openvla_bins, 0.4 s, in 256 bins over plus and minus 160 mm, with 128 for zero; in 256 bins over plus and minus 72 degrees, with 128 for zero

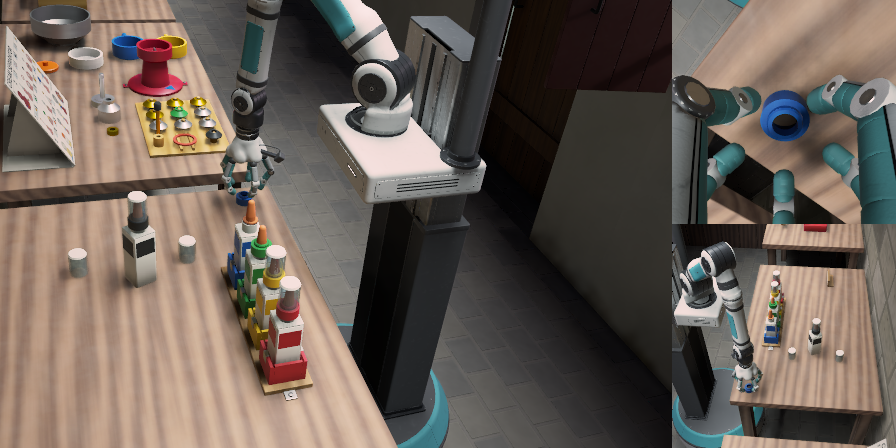R -243 -104 1946, -11 82 56, -98 1 -21, 65, tips 0 -40 147, 38 -12 146, 24 33 147, -24 33 147, -39 -12 147. Base. Camera 1093, 11 -82 -56

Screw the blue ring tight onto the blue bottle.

129 129 127 128 128 128 105 128 128 128 128 128 128 128 128 128 128 128 128 128 128 128 128 128 128
